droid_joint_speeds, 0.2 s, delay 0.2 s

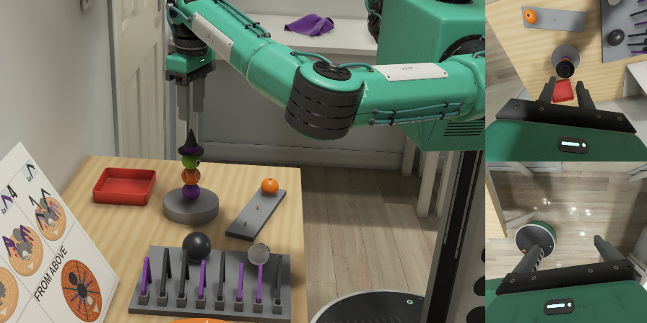R joints 15 107 7 108 -67 106 -160, 401 -528 1154, 0 0 -100, 0 -100 0, 110. L joints 95 27 -81 91 94 -101 -151, 611 92 1035, 0 0 -100, 58 82 0, 42. Torso joints 578. Base. Camera 692 1273 1493, -14 -89 -43, -99 14 4

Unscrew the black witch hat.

[0.00, 0.00, 0.00, 0.00, 0.00, 0.00, 0.00, 0.00, -0.07, 0.00, -0.02, 0.02, -0.06, 0.05, -0.17, 0.62, 0.000, 0.000, 0.000, 0.00]
